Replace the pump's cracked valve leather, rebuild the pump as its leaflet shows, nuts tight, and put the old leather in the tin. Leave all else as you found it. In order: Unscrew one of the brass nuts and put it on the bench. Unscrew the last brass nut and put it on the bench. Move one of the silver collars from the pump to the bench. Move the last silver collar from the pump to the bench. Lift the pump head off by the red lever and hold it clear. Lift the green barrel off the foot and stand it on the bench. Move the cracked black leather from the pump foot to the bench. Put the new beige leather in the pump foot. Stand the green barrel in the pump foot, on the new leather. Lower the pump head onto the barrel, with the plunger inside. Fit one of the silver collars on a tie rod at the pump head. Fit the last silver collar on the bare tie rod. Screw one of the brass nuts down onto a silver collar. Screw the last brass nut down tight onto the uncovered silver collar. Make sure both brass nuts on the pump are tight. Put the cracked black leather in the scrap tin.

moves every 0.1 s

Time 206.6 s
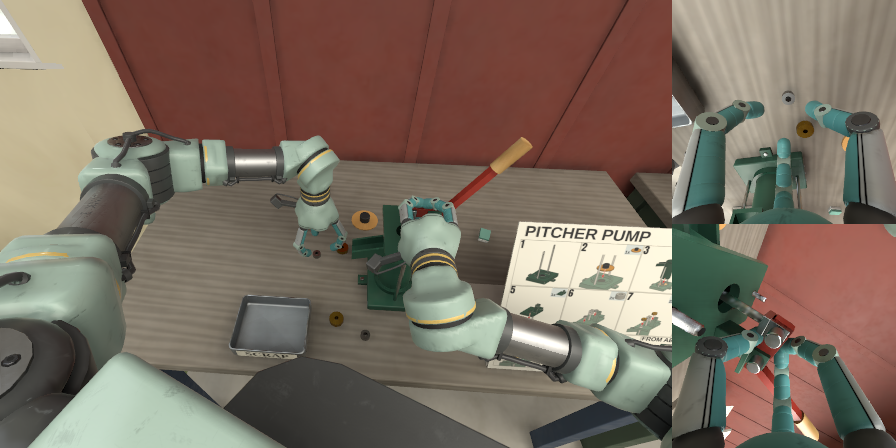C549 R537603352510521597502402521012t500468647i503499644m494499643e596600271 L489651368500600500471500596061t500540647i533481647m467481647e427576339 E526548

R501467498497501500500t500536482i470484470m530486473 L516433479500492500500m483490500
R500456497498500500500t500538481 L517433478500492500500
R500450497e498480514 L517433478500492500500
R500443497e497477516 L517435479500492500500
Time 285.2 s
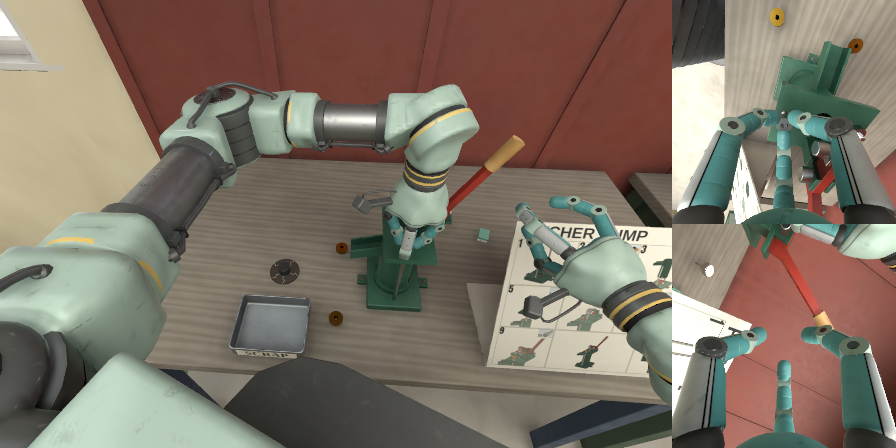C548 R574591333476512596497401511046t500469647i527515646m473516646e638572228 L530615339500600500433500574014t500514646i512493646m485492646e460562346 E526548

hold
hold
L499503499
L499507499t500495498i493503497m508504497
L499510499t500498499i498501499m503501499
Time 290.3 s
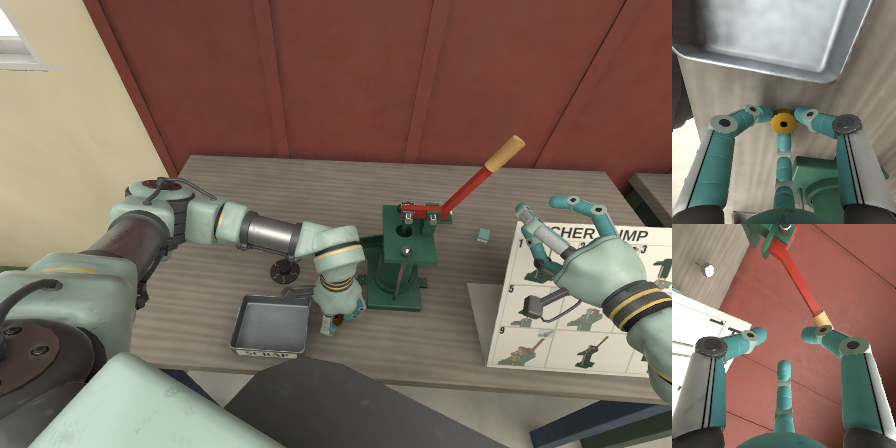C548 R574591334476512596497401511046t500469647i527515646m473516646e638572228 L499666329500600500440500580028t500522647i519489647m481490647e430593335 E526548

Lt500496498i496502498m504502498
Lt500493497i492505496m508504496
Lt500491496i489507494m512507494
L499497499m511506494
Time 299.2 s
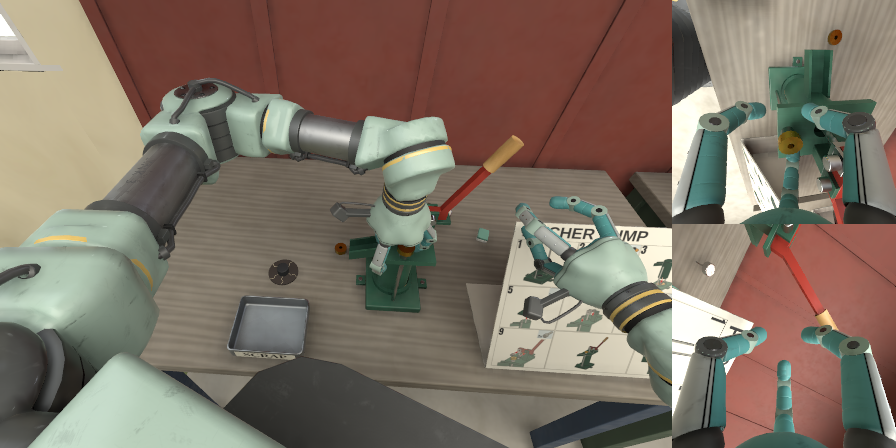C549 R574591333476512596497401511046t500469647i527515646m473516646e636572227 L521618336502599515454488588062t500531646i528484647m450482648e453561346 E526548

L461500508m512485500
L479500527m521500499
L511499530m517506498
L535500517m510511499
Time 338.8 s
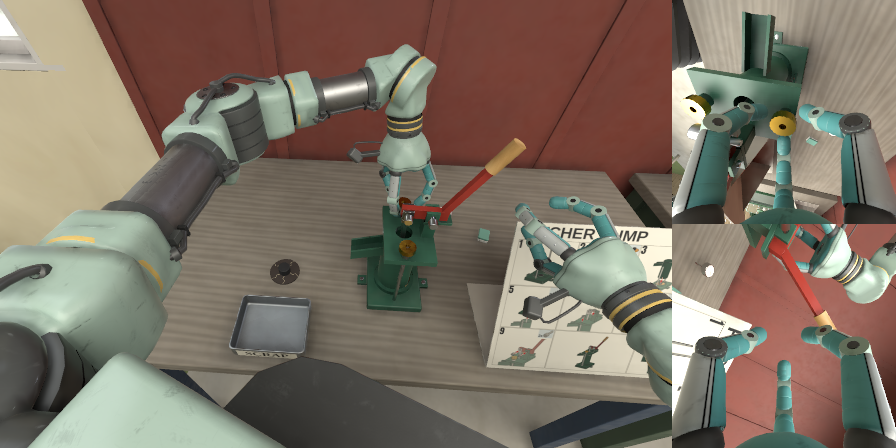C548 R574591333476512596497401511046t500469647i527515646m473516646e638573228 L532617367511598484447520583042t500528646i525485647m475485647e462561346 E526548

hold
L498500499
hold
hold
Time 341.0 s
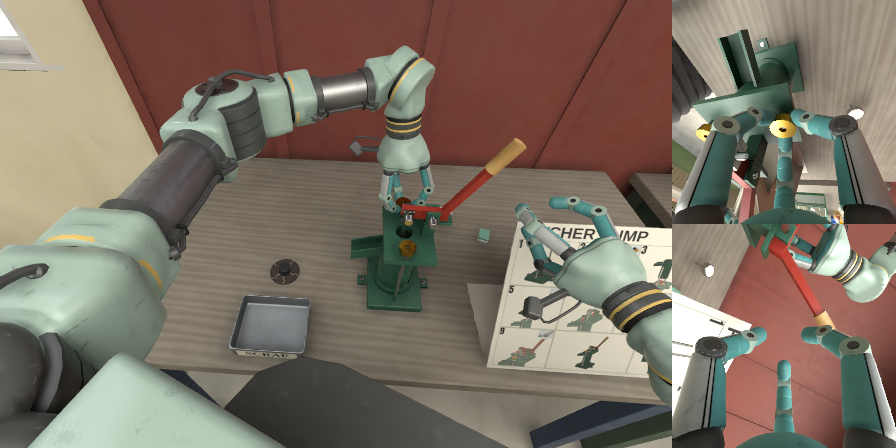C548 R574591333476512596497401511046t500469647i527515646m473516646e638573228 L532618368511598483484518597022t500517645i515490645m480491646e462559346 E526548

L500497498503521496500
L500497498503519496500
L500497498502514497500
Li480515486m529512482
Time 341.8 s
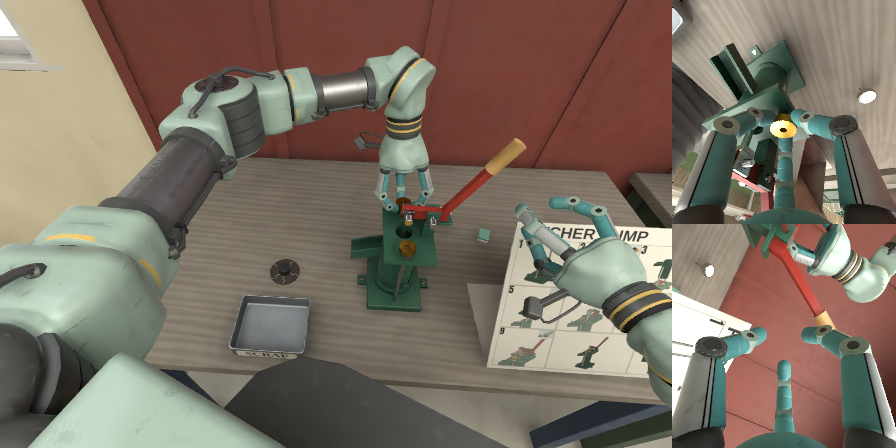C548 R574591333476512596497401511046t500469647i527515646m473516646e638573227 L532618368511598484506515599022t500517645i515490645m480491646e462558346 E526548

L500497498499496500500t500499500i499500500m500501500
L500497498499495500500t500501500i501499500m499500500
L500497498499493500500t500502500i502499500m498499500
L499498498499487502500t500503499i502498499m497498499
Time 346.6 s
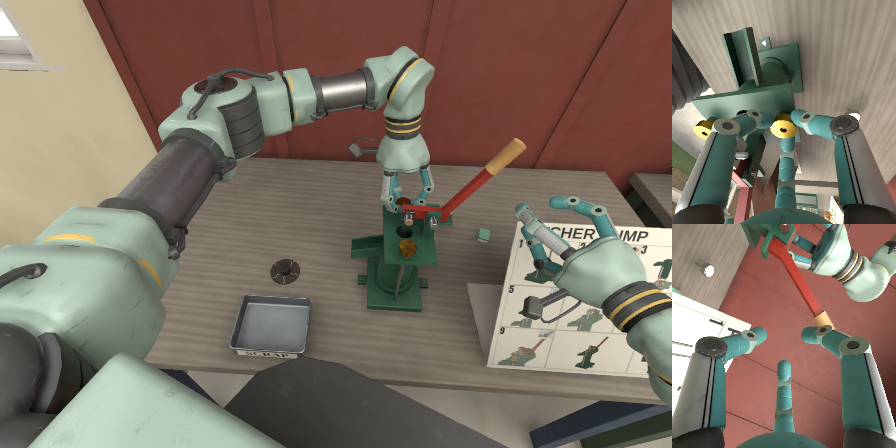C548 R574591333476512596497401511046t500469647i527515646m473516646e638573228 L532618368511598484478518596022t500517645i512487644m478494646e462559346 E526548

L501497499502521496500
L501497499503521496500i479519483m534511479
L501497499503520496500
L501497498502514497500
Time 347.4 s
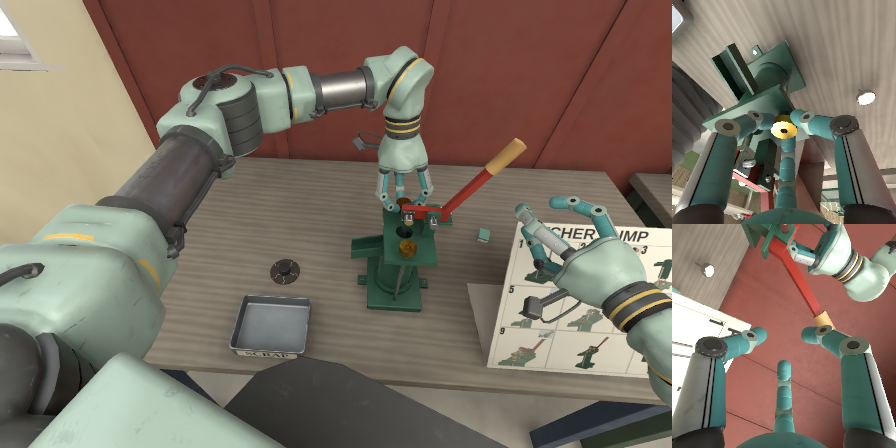C548 R574591333476512596497401511046t500469647i527515646m473516646e638573228 L532618368511598484504516599022t500517645i511487644m478494646e461558346 E526548

hold
L500499498500500500500
Lt499480489i482521484m537508478
hold
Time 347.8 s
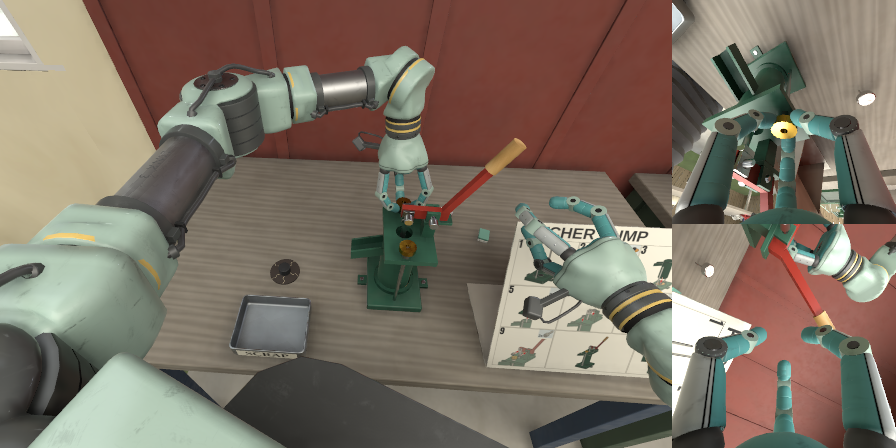C548 R574591333476512596497401511046t500469647i527515646m473516646e638573228 L531618368510598484503516599022t500517645i512489644m478494646e462558346 E526548

Lt499480489m538507477
L499499499500500500500
Lt499480489m538507477
Lt499480489m539507477
Lt498481489i481520484m539507477
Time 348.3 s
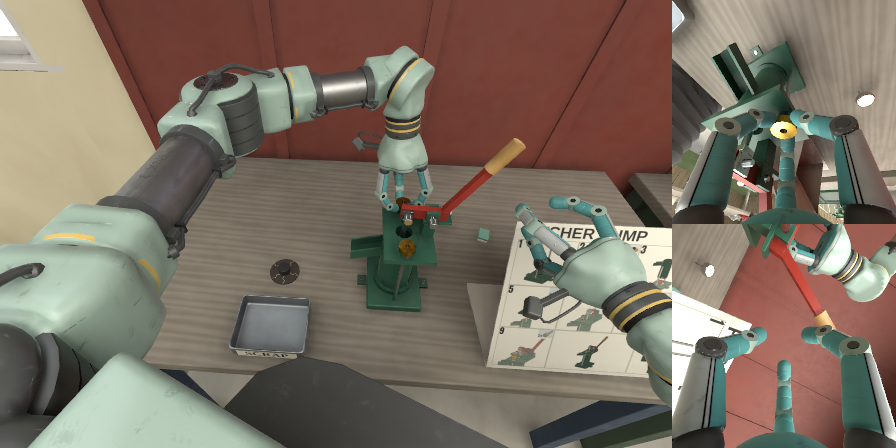C548 R574591333476512596497401511046t500469647i527515646m473516646e638573228 L531618368510598484502516599021t500517645i513489644m478493646e461558346 E526548

Lt498482490i481518485m538508477
L500498498500498500500t499491496i490509494m518506492
L501497498499492500500t500501500i499500500m500500501
L502497497498486501500t500502500i501499500m499499500
L501498498498482502500t500502500i502499500m498498500
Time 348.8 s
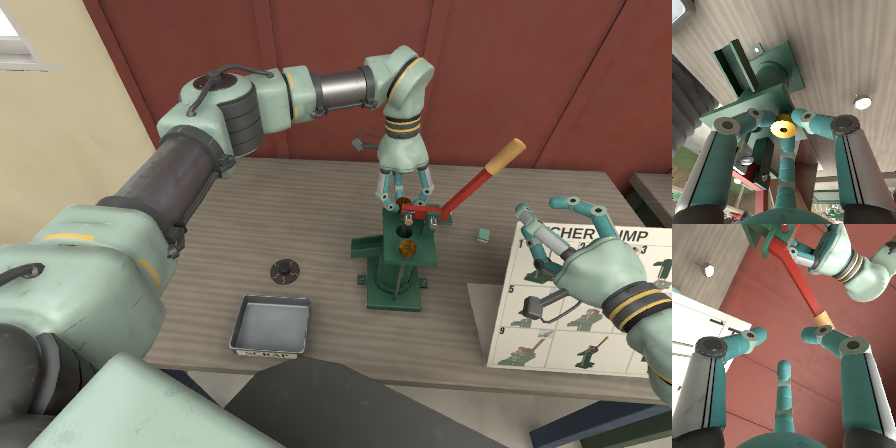C548 R574591333476512596497401511046t500469647i527515646m473516646e638573228 L532617368511598484495517598025t500519645i515489645m476492647e461558346 E526548

L501495498498484503500t500503499i502498499m497498499
L501491498499490502500t500507500i506497500m496496500
L501487498t500508501i509497501m498496500
L499486498i510497501m500496500
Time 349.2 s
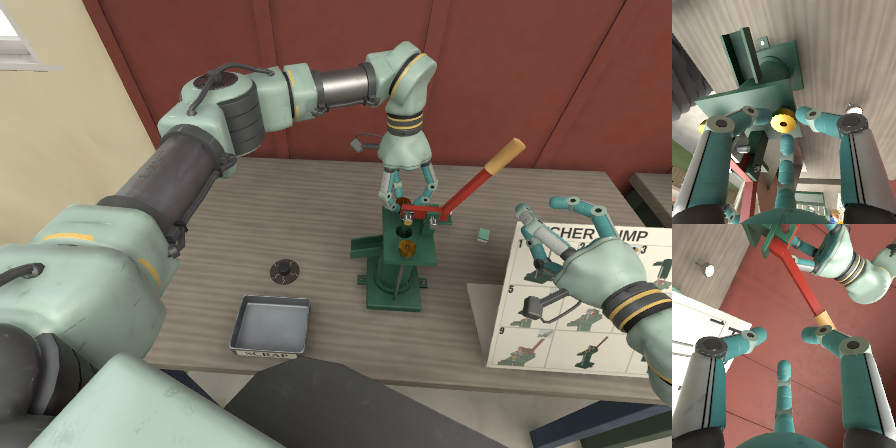C548 R574591333476512596497401511046t500469647i527515646m473516646e638573228 L532615368511598484480518596036t500525645i520486645m473489647e461557346 E526548

L490488499i505499501m501497500
L477492501m501498500
L461495504t500501501
L448497505t500503501i501500501m499498500
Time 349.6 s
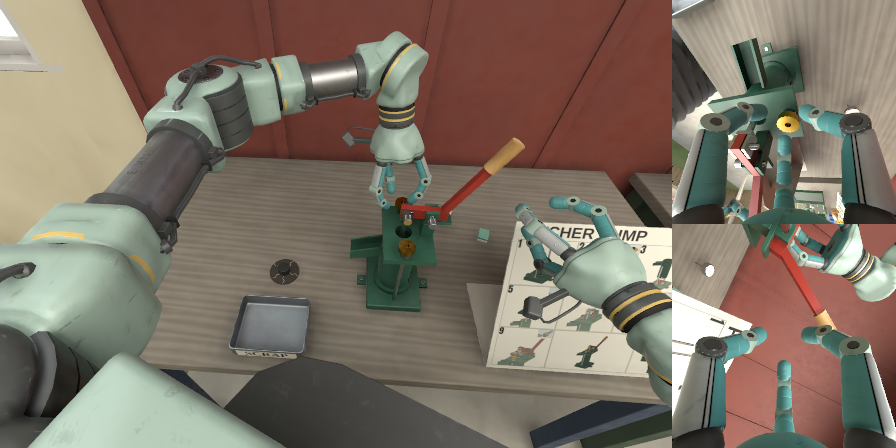C548 R574591333476512596497401511046t500469647i527515646m473516646e637573228 L526613368511598484480518596042t500528646i525485646m475486647e456555347 E526548

L450497493503497501500
L461498473508492503500t500502500
L477498451513488505500
L486498439515486506500
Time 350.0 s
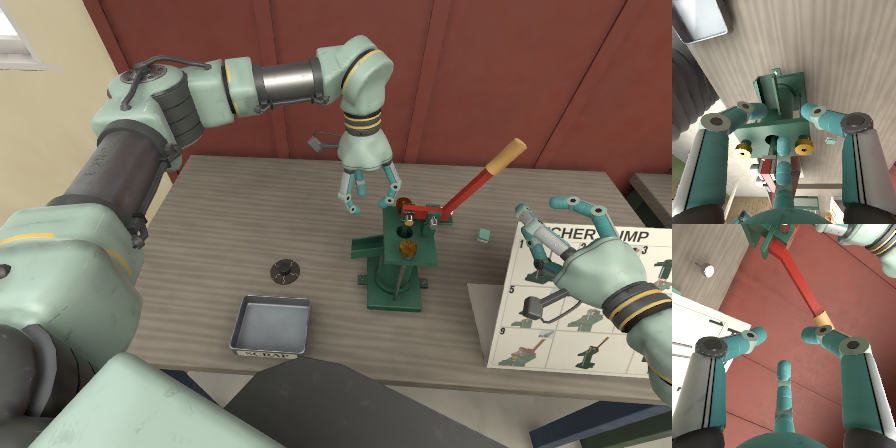C548 R574591333476512596497401511046t500469647i527515646m473516646e638573227 L513612362509599492473510596045t500531647i527485647m474485647e440555346 E526548

L493498436516485506500
L498498439515485506500
L513499452512488504500
L533501470507493503500
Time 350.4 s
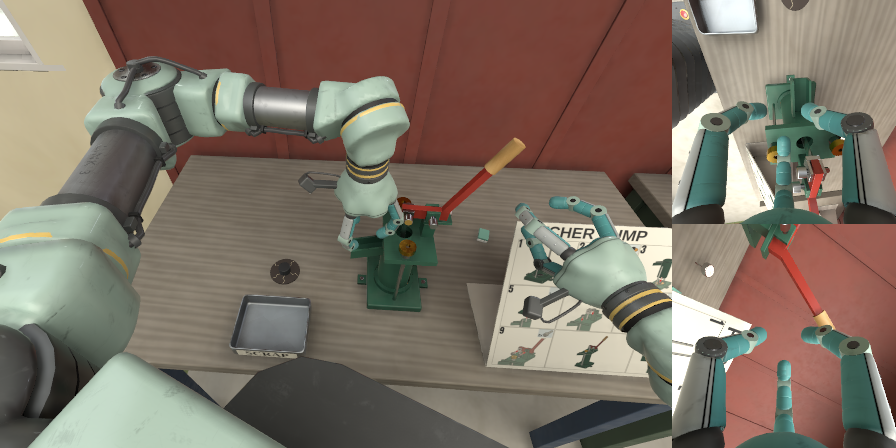C548 R574591333476512596497401511046t500469647i527515646m473516646e638573228 L511612344503599510458492591045t500531647i527485647m474485647e441554346 E526548

L548502486
L553503495
L542507498
L525513498i501500500m499500500
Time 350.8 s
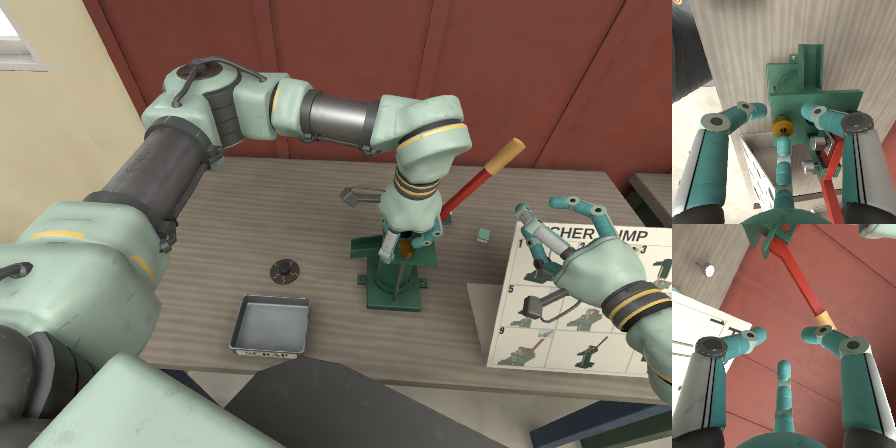C548 R574591334476512596497401511046t500469647i527515646m473516646e637573228 L528613339500599514455488588045t500531647i527485647m474485646e459555347 E526548

L509514498t500501500i501499500
L500509498
L497503499
L497501500
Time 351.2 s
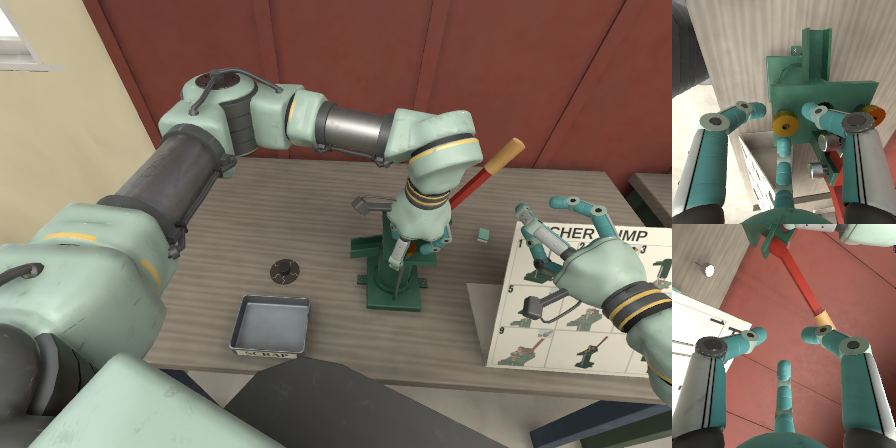C548 R574591333476512596497401511046t500469647i527515646m473516646e638573228 L531617339500599514455488588047t500532647i527484647m473485646e462557346 E526548

L497502500
L497503500
L489502495
L477501487
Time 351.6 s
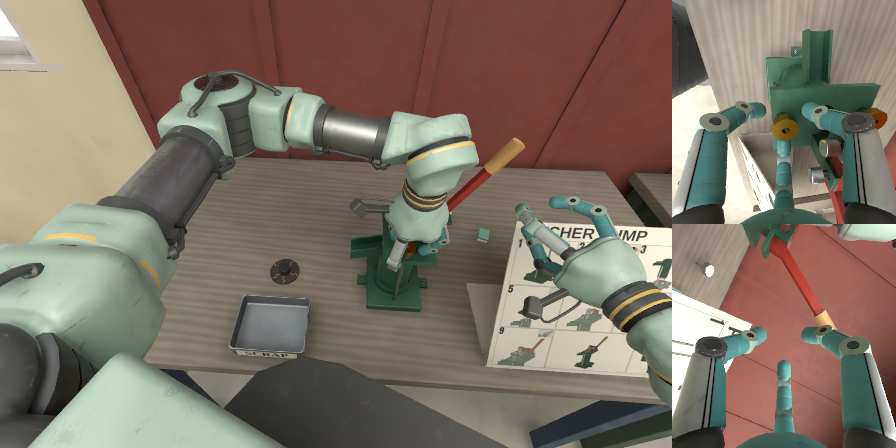C548 R574591333476512596497401511046t500469647i527515646m473516646e637573228 L529618339501599514455488589047t500532647i527484647m473485646e460558346 E526548

L462499485
L451499490
L455499508
L472499528m504505499
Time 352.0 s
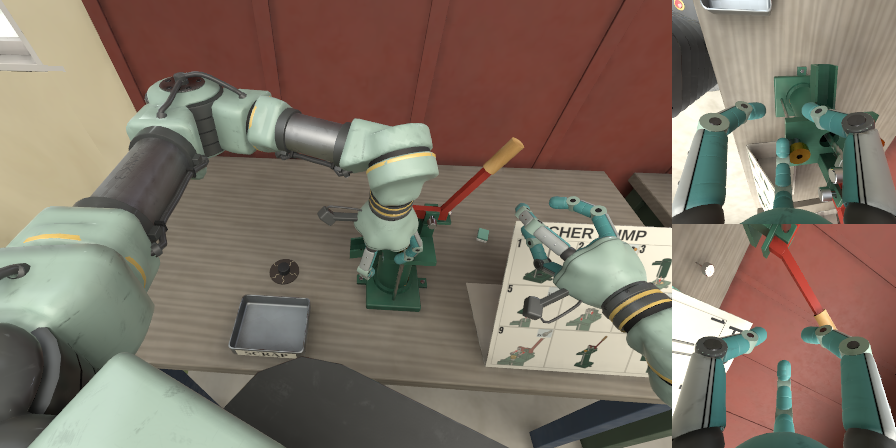C548 R574591333476512596497401511046t500469647i527515646m473516646e637573228 L516619336501599514455488589049t500532647i528484647m471483647e448558347 E526548

L502499532
L530499521m500501500
L542499500
L539499483m495497501
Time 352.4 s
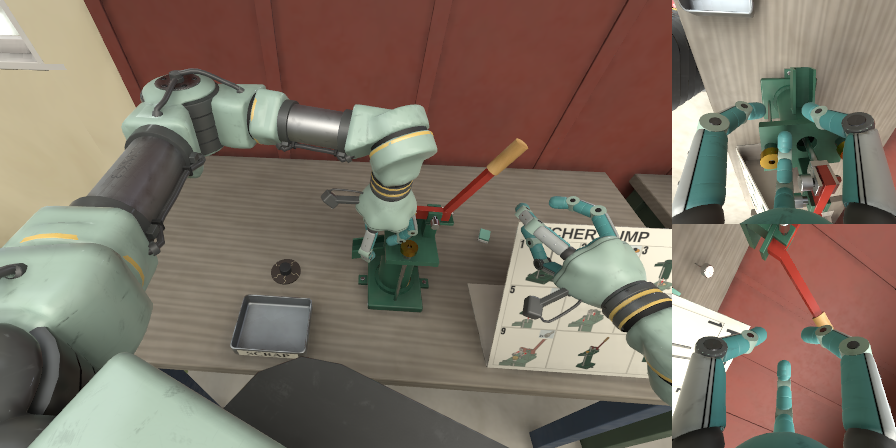C548 R575591334476512596497401511046t500469647i527515646m473516646e639573228 L521618344501599513455488588040t500532647i528484647m481493644e452558347 E526548

L522500473m489490503
L501500470m492487503
L476499475m498486502
L456499484m505490500
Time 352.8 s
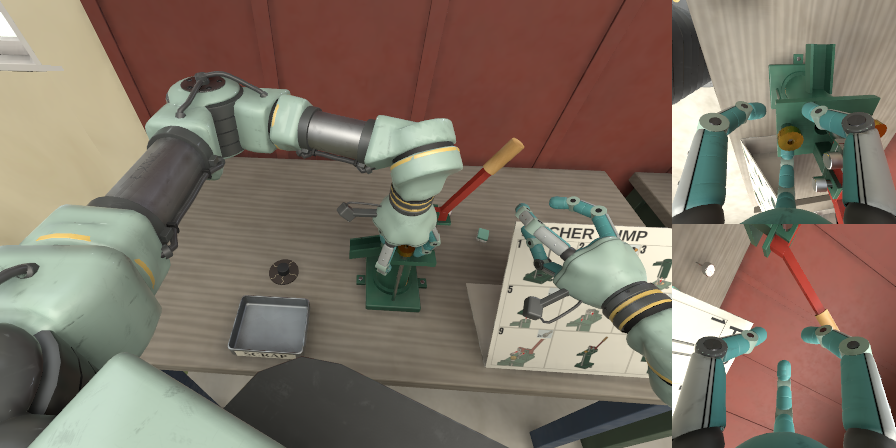C548 R574591333476512596497401511046t500469647i527515646m473516646e637573227 L524619336501599514455488588053t500532647i527484647m464482648e455558346 E526548

L455499505m507497499
L471499527m507502499
L502499532m504504499
L531499521t500499500i499501500m500505500
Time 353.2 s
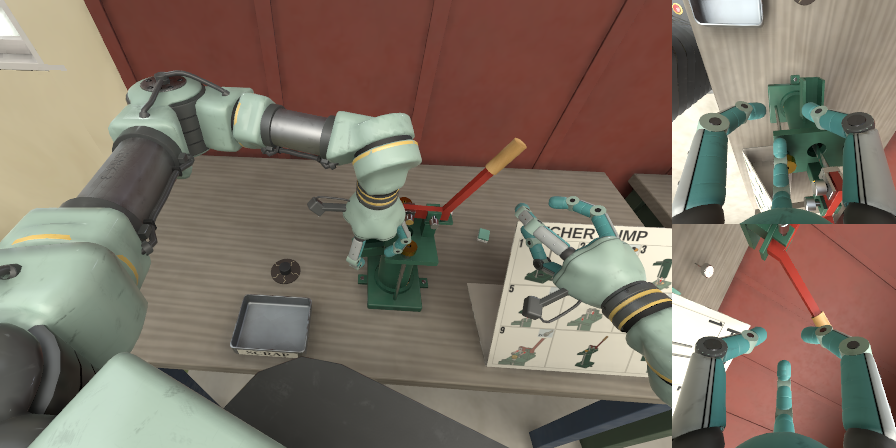C548 R574591334476512596497401511046t500469647i527515646m473516646e639573228 L515619342501599514455488589049t500532647i527484647m474479647e446558347 E526548

L540499505500495498500m498505500
L536498497500488496500t500491497i489507496m498508499
L526499495500482493500t500481494i478513490m498507499
L517501492499479493500t500499500i500500501m483491507
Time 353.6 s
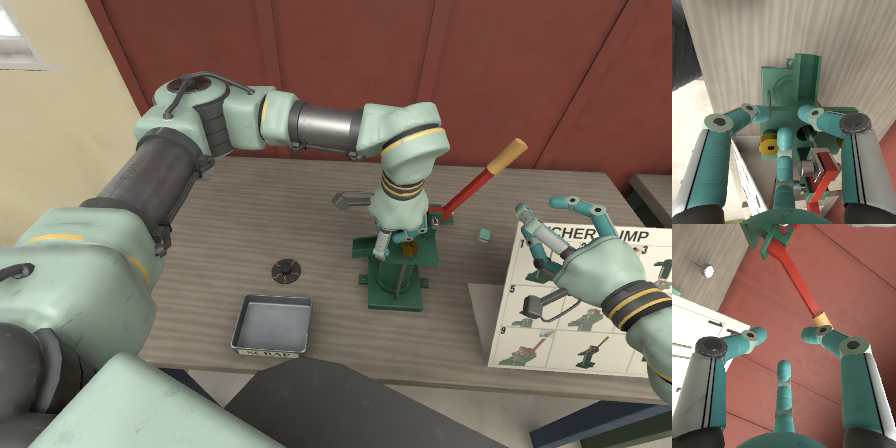C548 R575591334476512596497401511046t500469647i527515646m473516646e638573228 L525618344504599513446491584020t500523644i518490644m490497638e454559347 E526548

L512500490498479493500i507496503m479485510
L509497488498479493500m477482510
L508496488498479492500m484486504
L510496490499480492500m488488502
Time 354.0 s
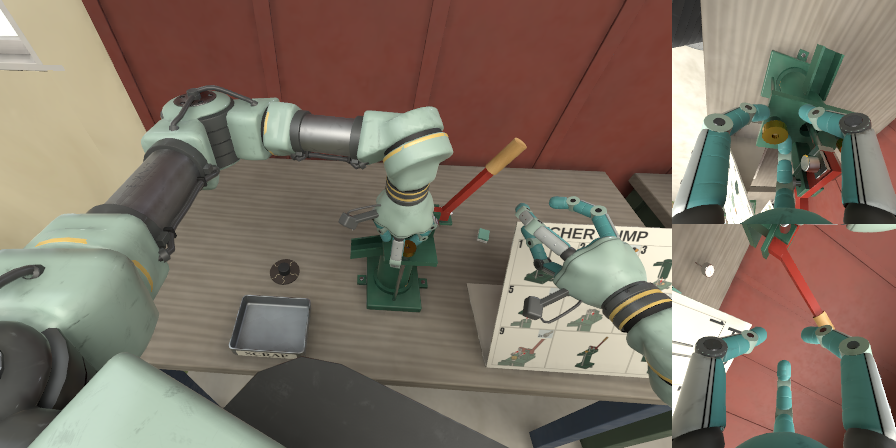C548 R574591333476512596497401511046t500469647i527515646m473516646e638573228 L528618340509599512426498568042t500528646i524486646m473485649e454564346 E526548

L510497494499484494500
L506499496499490497500m502501499
Lm508506498
L499499498500498499500m510508497
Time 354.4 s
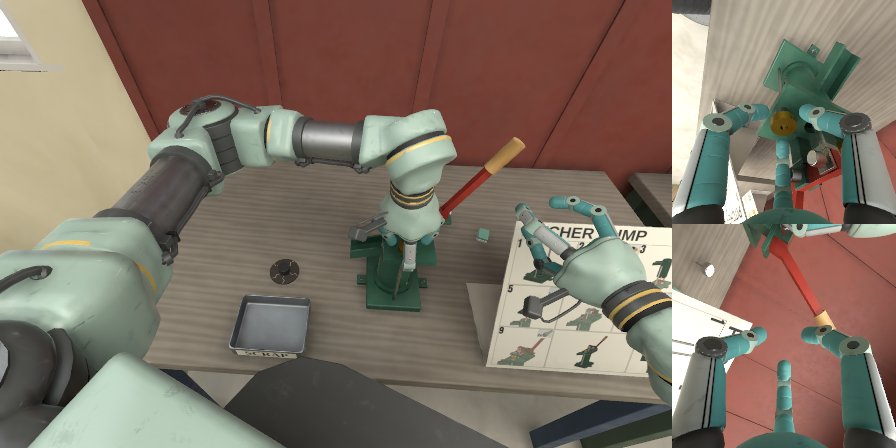C548 R574591334476512596497401511046t500469647i527515646m473516646e637573228 L530617339513598513417503556046t500529646i524486646m469480648e454567346 E526548

Lm507506498
hold
Lm501501500
hold
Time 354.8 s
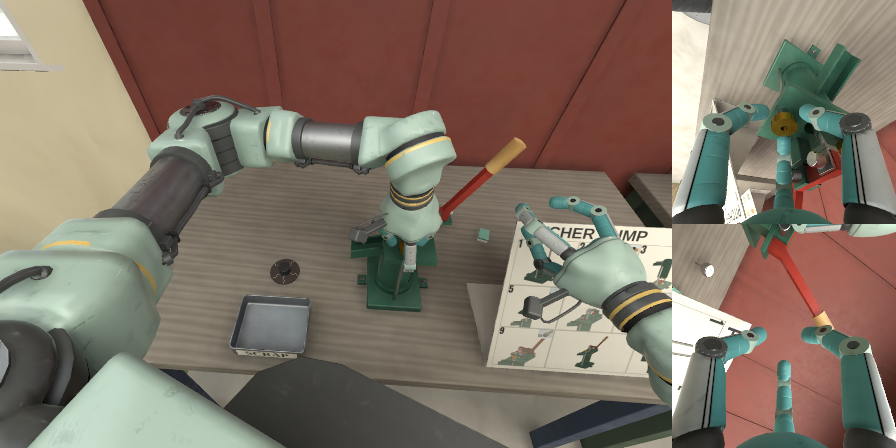C548 R574591333476512596497401511046t500469647i527515646m473516646e638573228 L530617339513598513417503556041t500529646i524486646m475486646e454567346 E526548

hold
hold
L500499499
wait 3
Lt500496500i496502500m504502500
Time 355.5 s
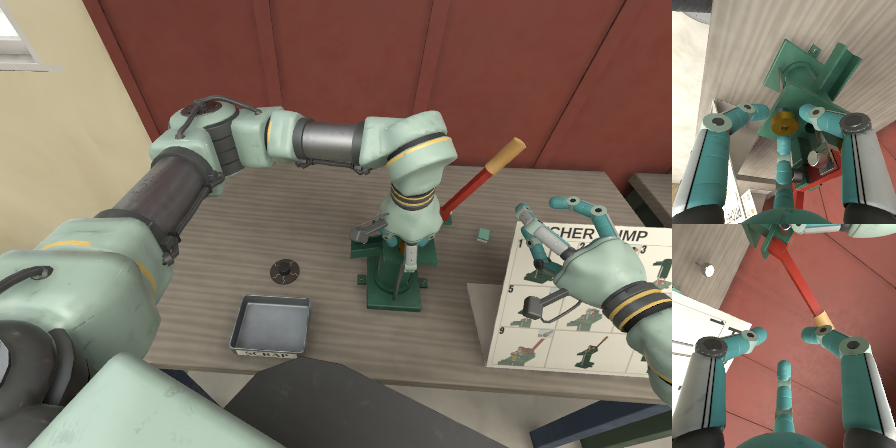C548 R574591333476512596497401511046t500469647i527515646m473516646e638573228 L531617339513598513417503556041t500528646i524486646m475486647e455567346 E526548

Lt500494500
Lt500494498i492505497m508505497
Lt500498500i497502500m503502500
Lt500497501i497502501m503502501
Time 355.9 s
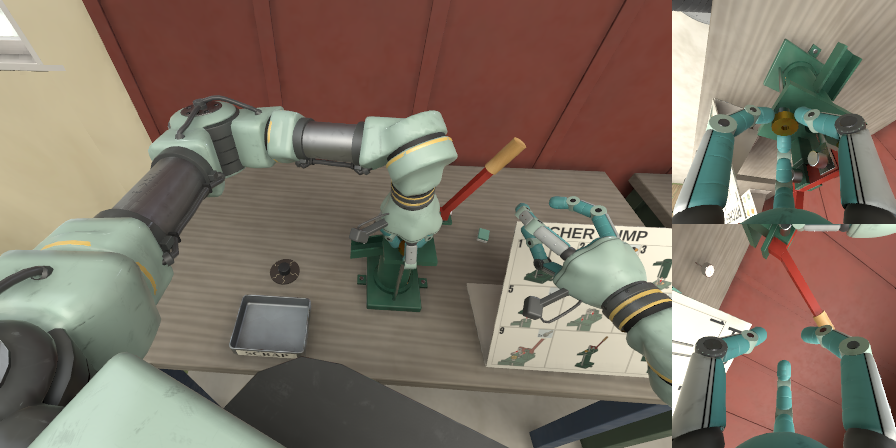C548 R574591333476512596497401511046t500469647i527515646m473516646e638573228 L531617339513598513417503556028t500523646i519489646m480489646e455567346 E526548

Lm498499501
Lt500496500i497501500
Lt500496498i493504497m508504497
Lt500489494i485509491m517510492
Lt500485492i481512488m521512489
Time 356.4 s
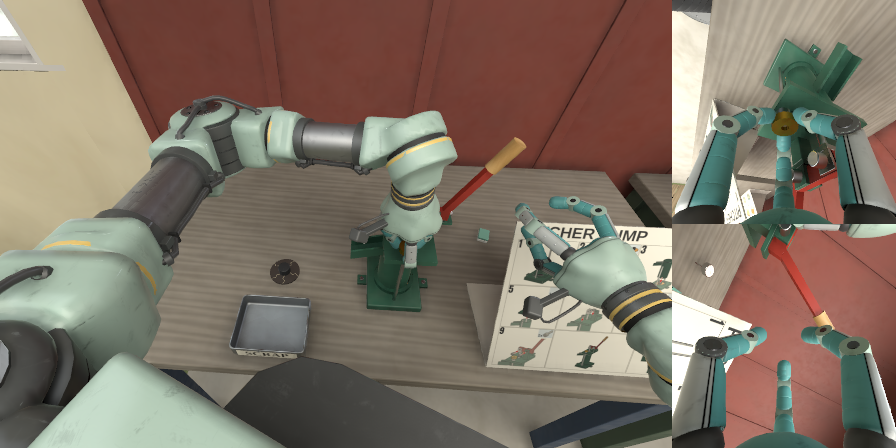C548 R574591333476512596497401511046t500469647i527515646m473516646e638573228 L531618339513598513417503556023t500520646i516490646m482489646e455567346 E526548

L499498499500502500500t500486493i482511489
L499498499501508501500m518511490
L499498500502514502500
L499498500503519503500i483511490
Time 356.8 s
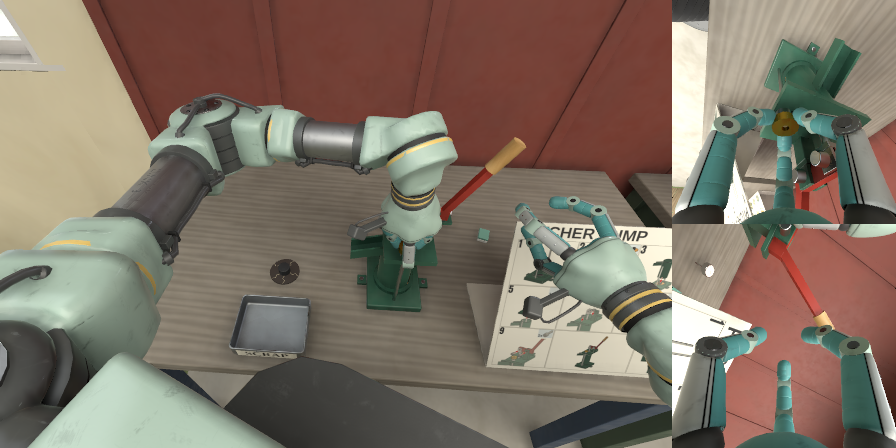C548 R574591333476512596497401511046t500469647i527515646m473516646e638573228 L531618339513598513423501564023t500520646i515489645m482491646e455566346 E526548

L499498500503521503500t500485493i483513489m520511489
L499498500503522502500t500483492i481515488m523511487
L499498500503522502500t500481490i480518485m526511484
L499498500503522502500t500480489i480520484m528511483
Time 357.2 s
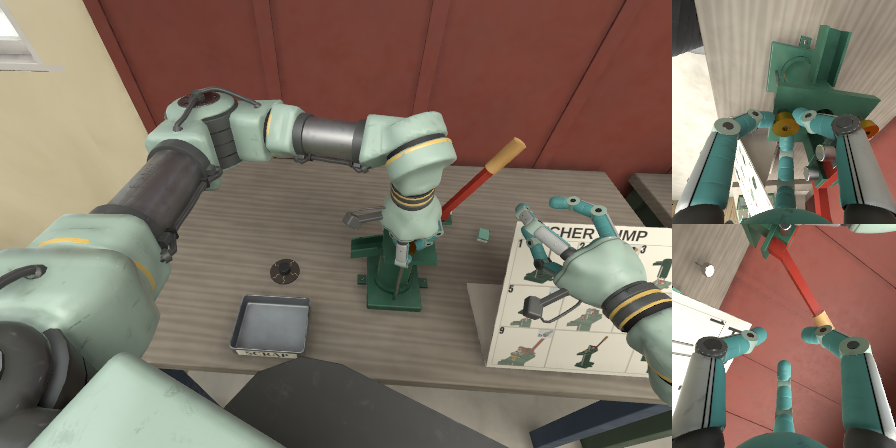C548 R574591333476512596497401511046t500469647i527515646m473516646e638573228 L531618339513598513441497581022t500520645i513487645m481493646e455564347 E526548

L499497500503522503500m529510483
L500497500503522503500i482522484m529509483
L500497500503521503500i483524485m530508484
L500497500503515501500
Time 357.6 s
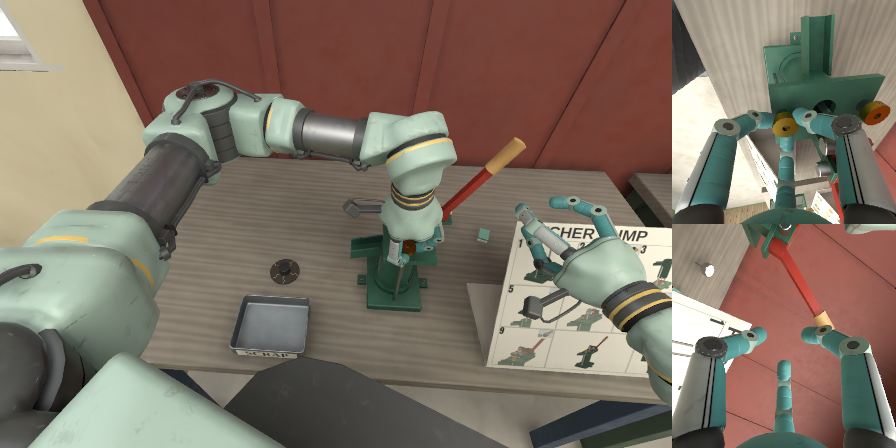C548 R574591333476512596497401511046t500469647i527515646m473516646e638573228 L530618339512598513462493592022t500520645i512487645m481494646e455561347 E526548

Lt500480490i484525485m530507484
L500497500501503500500
Li485527484m530506483
hold
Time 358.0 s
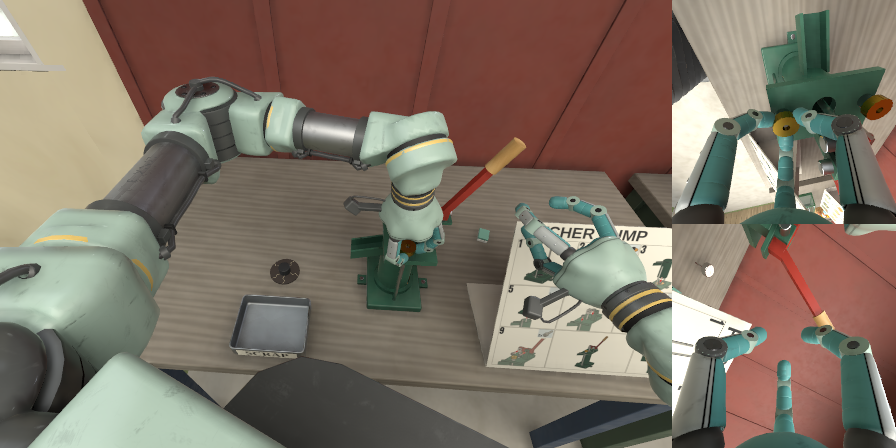C548 R574591333476512596497401511046t500469647i527515646m473516646e638573228 L531618339512598513466492594022t500520646i513488645m482492646e455561347 E526548

L500498500501500499500t500485493i485516489m521506490
L499498500500496499500t500495498i496505498m506502498
L499498500499492498500t500501500i500499500m498501500
L499498500499489498500t500502500i501499500m497500500
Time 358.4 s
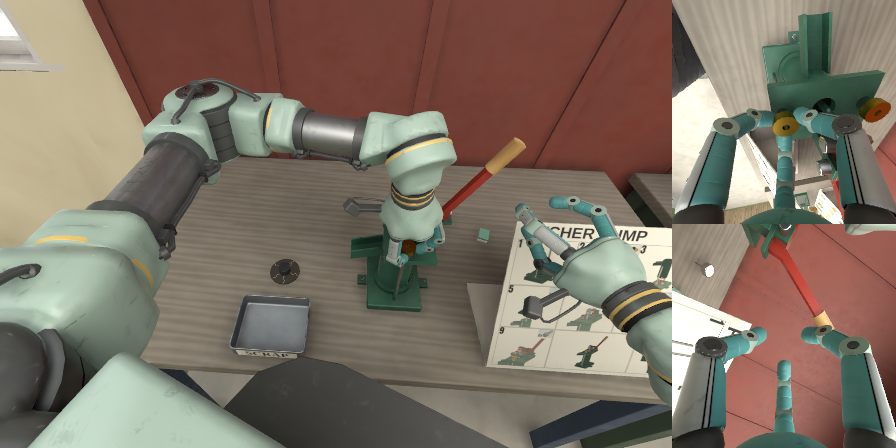C548 R574591334476512596497401511046t500469647i527515646m473516646e638573228 L531618339513598513461493592025t500522646i515487646m481491646e455561347 E526548

L500497500499490499500t500503500i502498500m497500500
L500493500t500504500i504498500m496499500
L500489499500497500500t500505500i508498500m495496500
L499486499t500504500i508499500m496495500
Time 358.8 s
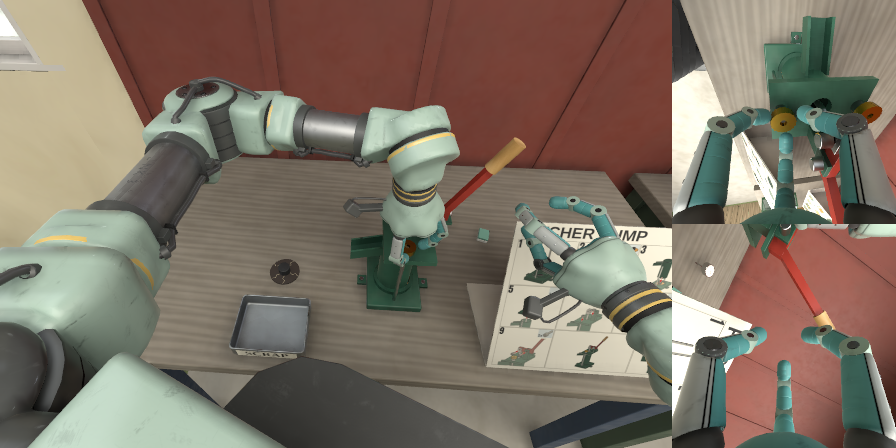C548 R574591333476512596497401511046t500469647i527515646m473516646e638573228 L531615339512598513454494589036t500526646i520485646m476489646e455561347 E526548

L496487499t500503500i506500500
L485491499
L471494499
L455498498i501501501
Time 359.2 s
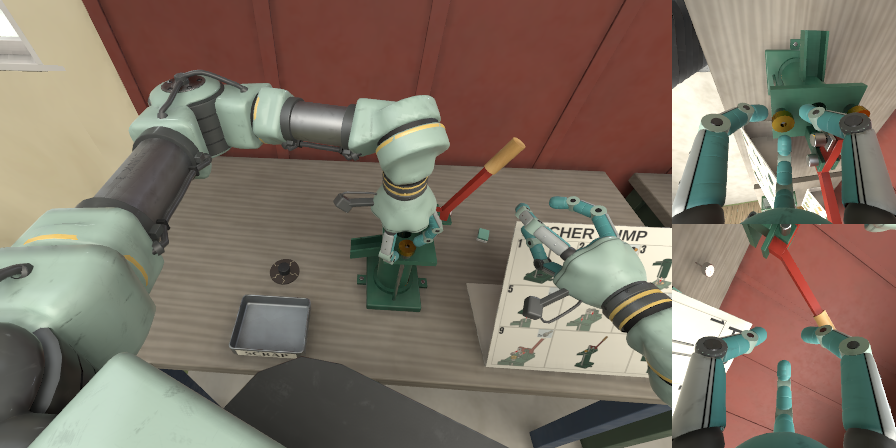C548 R574591333476512596497401511046t500469647i527515646m473516646e637573228 L525613339512598514454494588041t500528646i524485646m475486646e451559347 E526548

L445502498
L442513502498500501500t500494499i493505498m508504498
L445524509497500502500t500500501i499501500m501499500
L451534515496500503500t500492498i490506496m510505497
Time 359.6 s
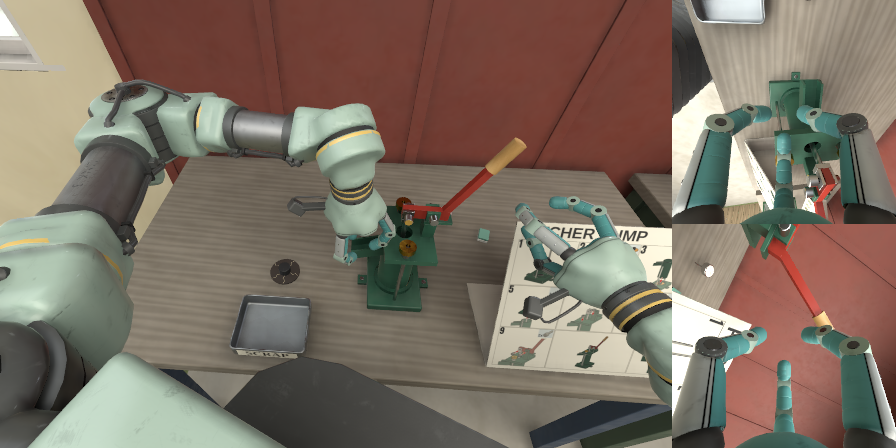C548 R574591333476512596497401511046t500469647i527515646m473516646e638573228 L507618341512599512454495589035t500526646i522488646m478487645e433561345 E526548

L455538518497500504500t500503501i503498501m497498501
L456540519497500504500i503498501
L456540520497501504500
L456540519496501504500
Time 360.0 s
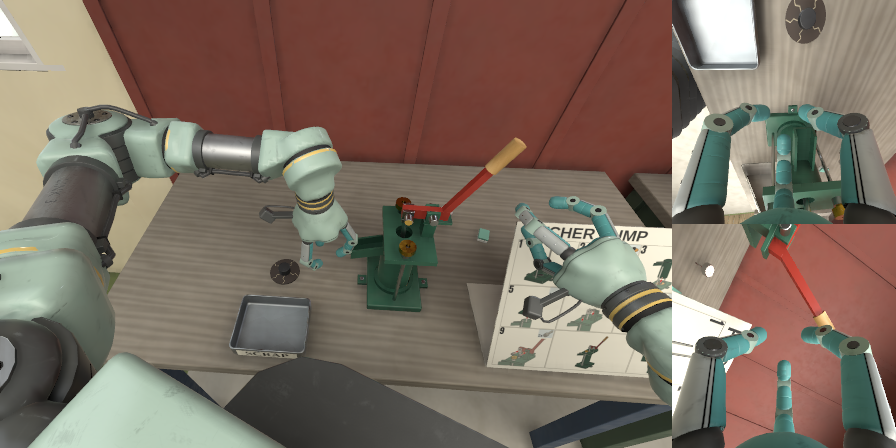C548 R574591334476512596497401511046t500469647i527515646m473516646e638573228 L492632347507599507454497589039t500528647i523486646m476486646e419567339 E526548

L456540519497500504500
L456541519497500504500
L457540520497500503500
L459538519497500503500
